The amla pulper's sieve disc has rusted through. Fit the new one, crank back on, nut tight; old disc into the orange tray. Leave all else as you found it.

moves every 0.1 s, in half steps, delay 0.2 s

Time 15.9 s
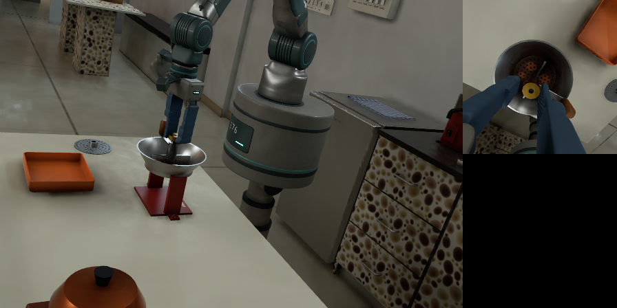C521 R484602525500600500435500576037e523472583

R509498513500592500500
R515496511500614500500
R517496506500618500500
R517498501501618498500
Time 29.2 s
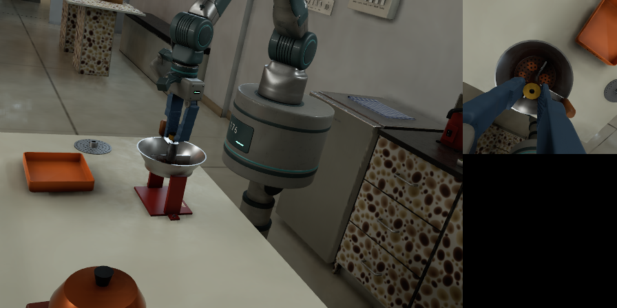C521 R484602525500600500434500575028e524472583

R499496502500502500509
hold
hold
hold
hold
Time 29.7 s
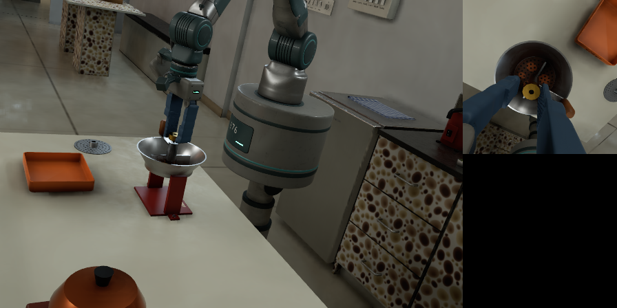C521 R484601525500600500435500576037e524472583

R503498508500526500500
R507498514500570500500
R511496514500604500500
R515496510498616499500
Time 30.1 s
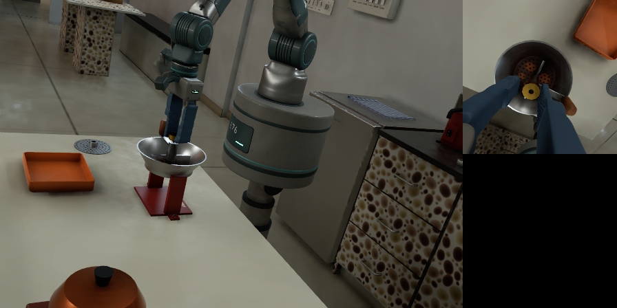C521 R484602526500600500454500589037e524472583

R518498504498616499500
R518498500500616500500
R516496494501616498500
R515496492501614498500
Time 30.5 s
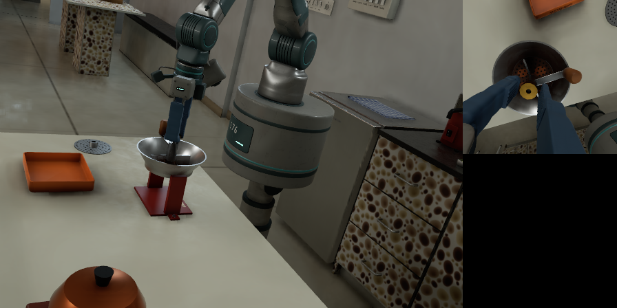C521 R488601526499600500537500593037e526470584

R511498490499614497500
R510498487498616499500
R507498486500616500500
R502498486500614500500
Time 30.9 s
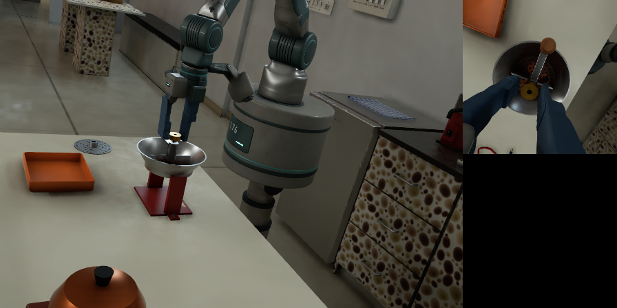C521 R490601524500600500595500533037e527471582

R498498486498614499500
R495496487498616499500
R492496489498616499500
R489496490499616502500
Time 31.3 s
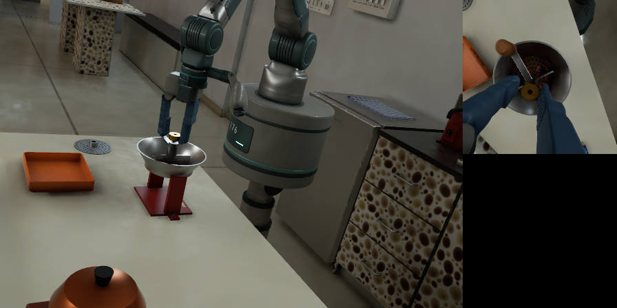C521 R490601520500600501581500441037e526473580

R486498493500614500500
R485498495500614500500
R482498500499616502500
R485496504499616502500
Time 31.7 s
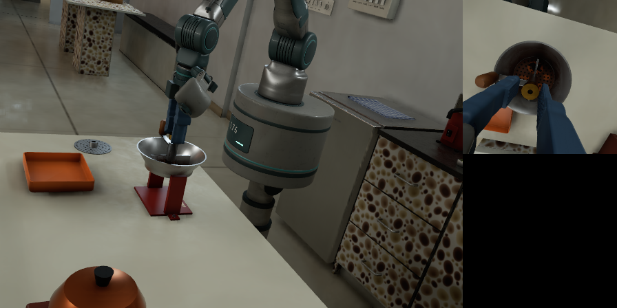C521 R486602518501600501508501400037e525475579

R486496507499614502500
R488496512500614500500
R491498514500590500500
R496496509499544502500
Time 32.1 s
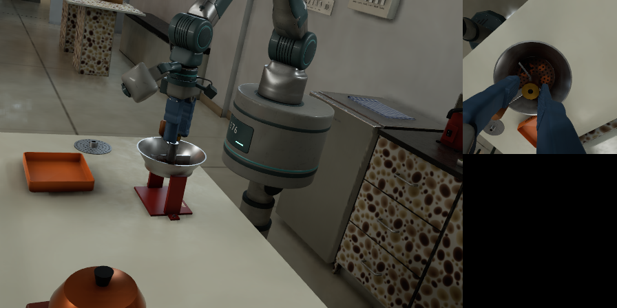C521 R484602519501600500438501421037e523475580

hold
hold
hold
R501498503500500500463
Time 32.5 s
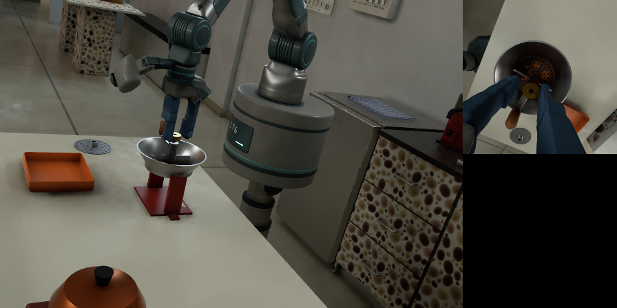C521 R483601520500600500424500435037e523474580

hold
hold
hold
hold
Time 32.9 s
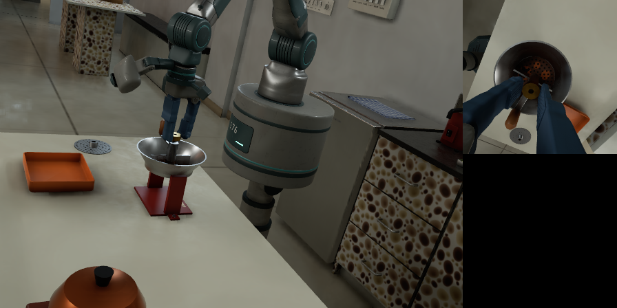C521 R483602520500600500424500435029e523475580

hold
R502496501500474500500
R508494497500428500500
R512494497500396500500
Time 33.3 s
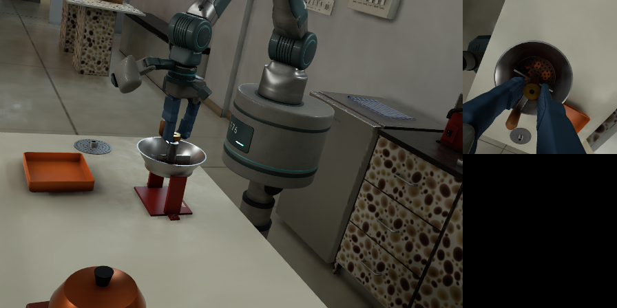C521 R483602520500600500429500430028e523475580

R514492498500386500500
R517492501500384500500
R515492505500384500500
R515492510501386498500
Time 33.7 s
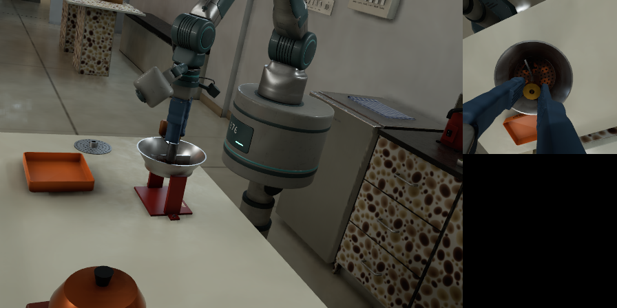C521 R486601519499600500512500401028e525474580

R515492511501386498500
R513492515502384501500
R510492516502384501500
R507492519503386499500
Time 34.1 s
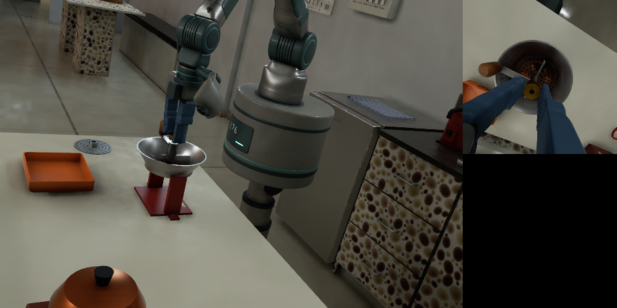C521 R489601520500600499577500436028e526473581

R504492520502386501500
R501492521502386501500
R497492521502386501500
R493492519501386503500
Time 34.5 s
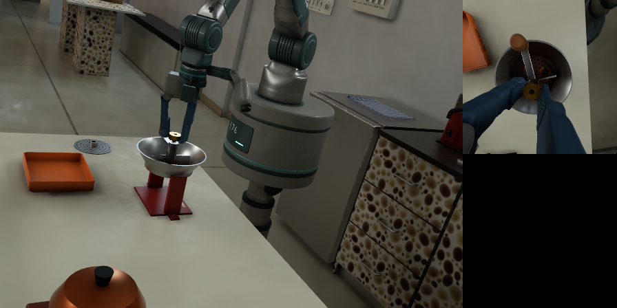C521 R490601522501600499599500516028e526471582

R491492518501386503500
R489492515501386503500
R486492511500384504500
R485492508500384504500
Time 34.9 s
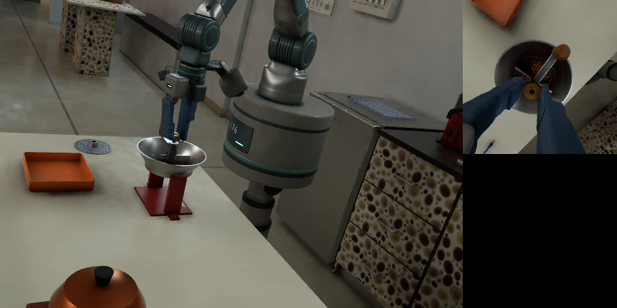C521 R488601525501600500553500585028e525471584

R484492506498386504500
R486492502498386504500
R486492498498386504500
R490492498498410504500
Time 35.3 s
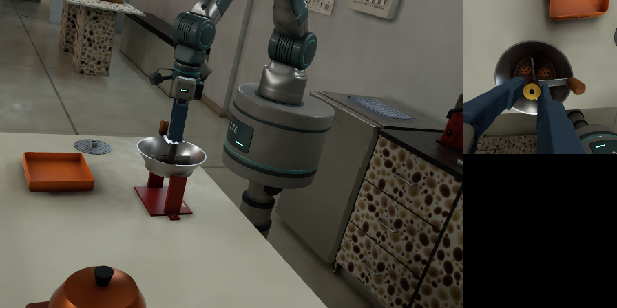C521 R485601525501600501471500596028e524471583

R496498498499456502500
R500498500
hold
R501496503
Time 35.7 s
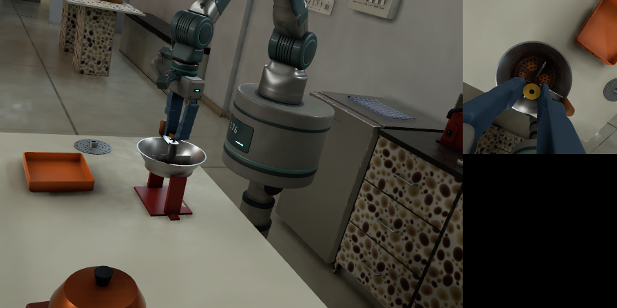C521 R484601525500600500435500576028e524472583

R501486503
R501466503
R493450510500506500500
R483446523500514500500
R463458540501530498500
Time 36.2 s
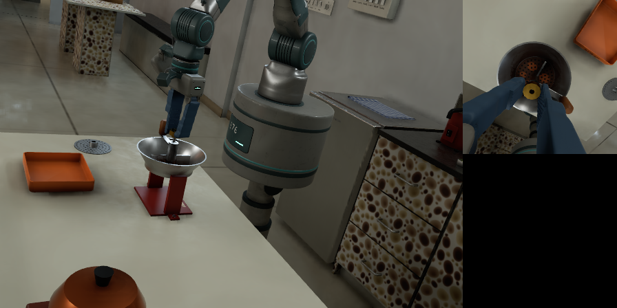C521 R483595525499600500436500577028e525469586

R443476559501548498500
R431500571500562500500
R429522575500568500500
R437546568500568500500
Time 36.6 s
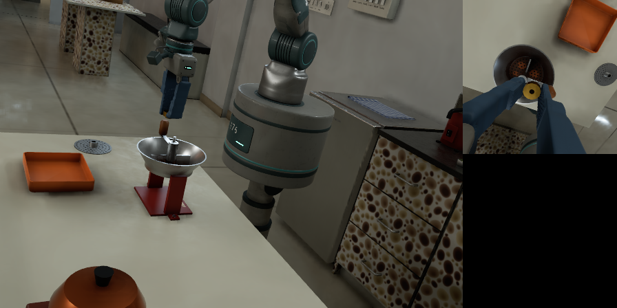C521 R475590534500600500458500591028e522466593

R447568557502564501500
R458586547502560501500
R469598538501554503500
R474604532499550502500
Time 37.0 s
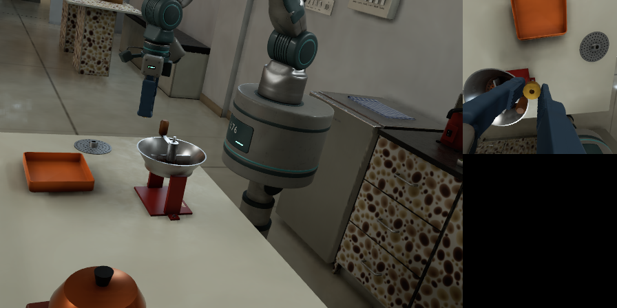C521 R462602547501600500507500600028e511472594

R476604526499548502500
R481604522500542500500
R488600516500530500500
R492586512499518502500
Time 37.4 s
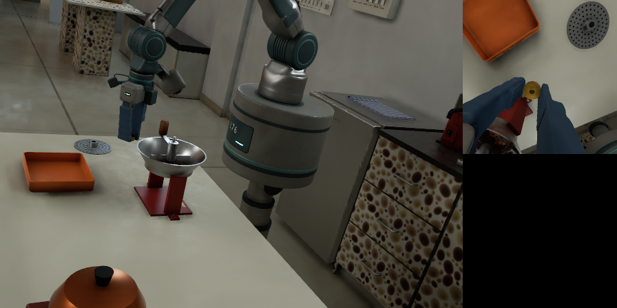C521 R456624554500600500543500590028e499485589

R497562507
R501540503
R504524502
R502512501
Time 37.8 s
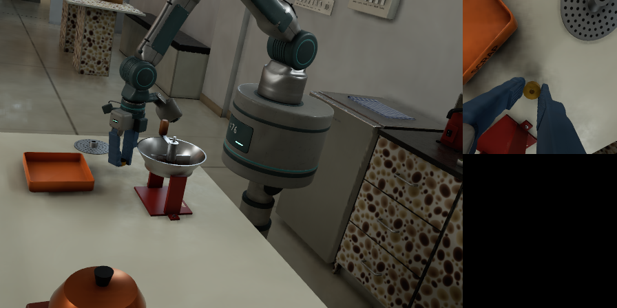C521 R454642555500600500553500585028e493496586

hold
hold
hold
hold
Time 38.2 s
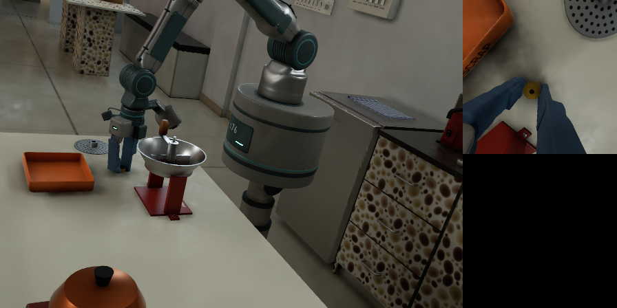C521 R454644555500600500553500585028e493497585

R502498501500500500512
hold
hold
hold
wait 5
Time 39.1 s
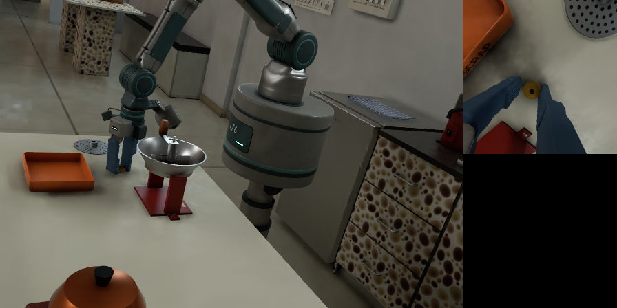C521 R454644555500600500553500585040e493497585

hold
R502488505
R504476506
R505450504500502500500
R506426501500504500497
R513400491500512500497
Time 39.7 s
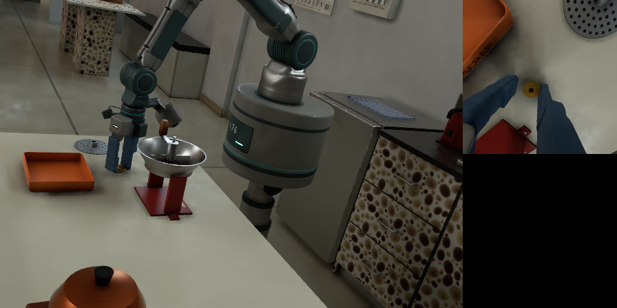C521 R455641556500600500553500585040e495493587

R521386483500520500500
R526380479501526498500
R527380480501528498500
R529384476501528498500
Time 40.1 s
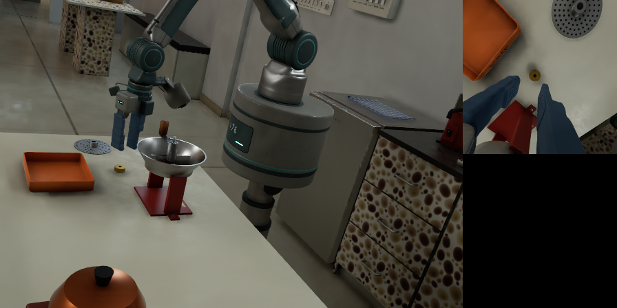C521 R458620553499600500562501579037e505478592

R533386473501528498500
R544398463499528497500
R557414454498528499500
R572446441500526500500
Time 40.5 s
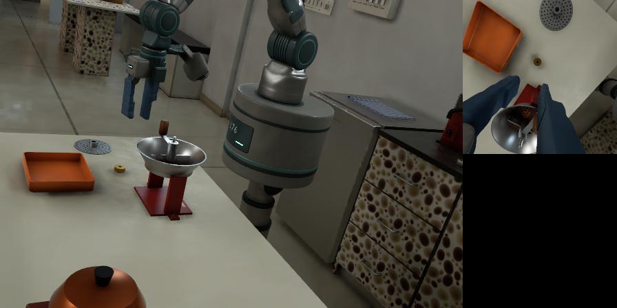C521 R464595548500600500577500564037e518466597

R582476430501522498500
R583508428501518498500
R578532433498514499497
R558554452498508499500
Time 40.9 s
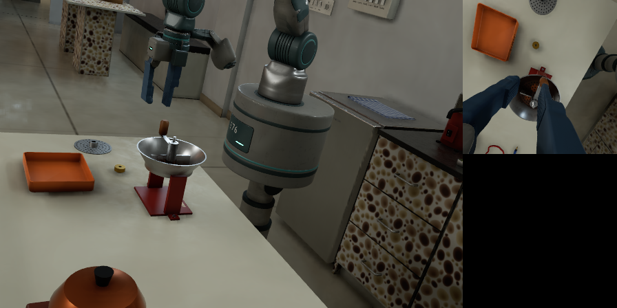C521 R479586534499600501587500549037e527464592

R536568471498504499500
R514576489
R504574500
R497558501
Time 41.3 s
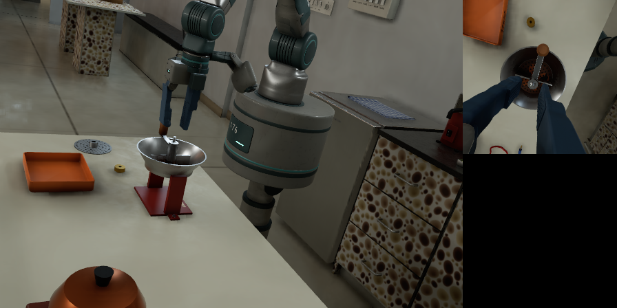C521 R490598524499600501590500544034e527471583

R496538500
R497516501498500499497
hold
hold
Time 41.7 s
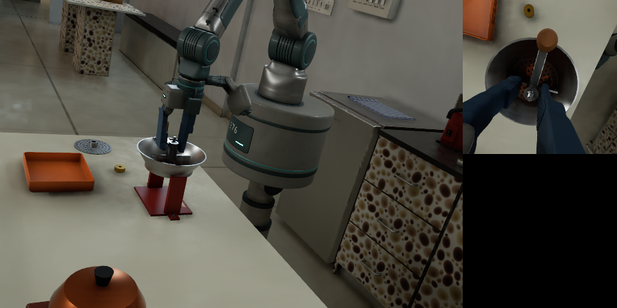C521 R489610524500600500590500544034e524475579

R501498503
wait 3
R501496503500500500469
hold
hold
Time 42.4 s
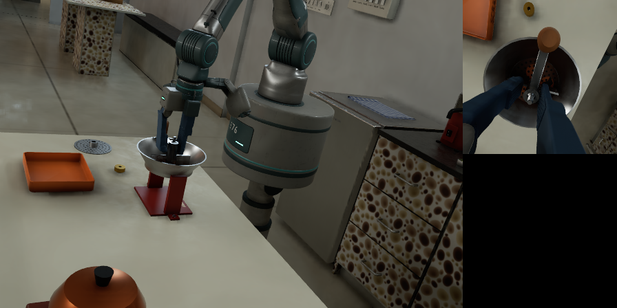C521 R489610524500600500590500544031e524475579

hold
hold
hold
R503486504
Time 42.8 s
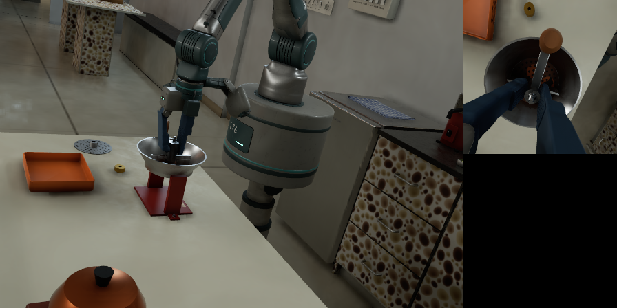C521 R489610523500600500590500544023e524475579

R503466504
R502438505
R503418504
R505412503500502500500
R510416498500506500500
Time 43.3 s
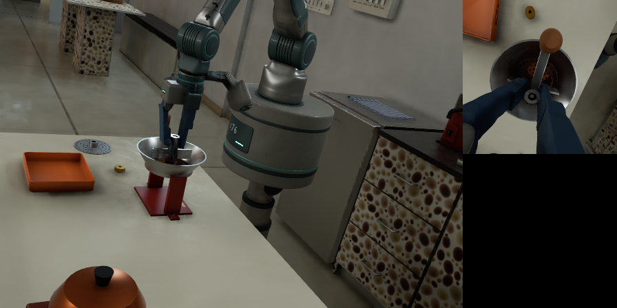C521 R489602524500600500590500544023e527470584

R518434484499514502500
R536466471496524503500
R553492459495536502500
R567506452493544501500
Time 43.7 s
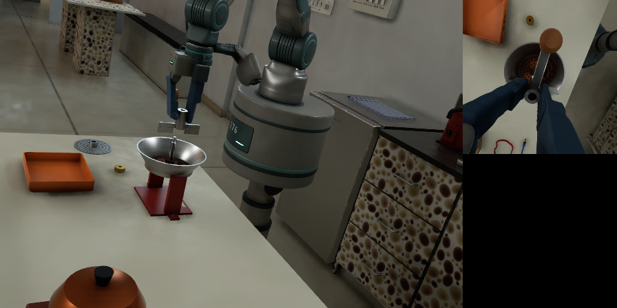C521 R493587520499600499594501534023e532465588

R572512446489548499500
R572518446487548498500
R569530448483544499500
R566546449480538500500
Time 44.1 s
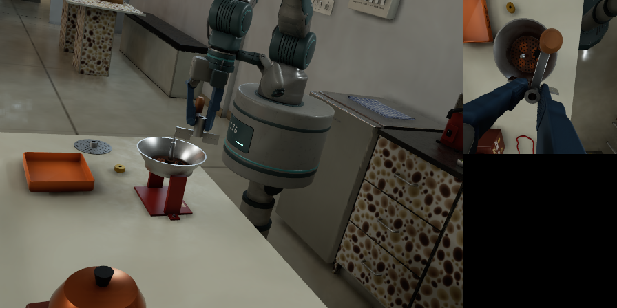C521 R506589510497600494600503504023e539467582

R560562453476530500500
R550574460472520502500
R540584468470512503500
R532590475469504505500
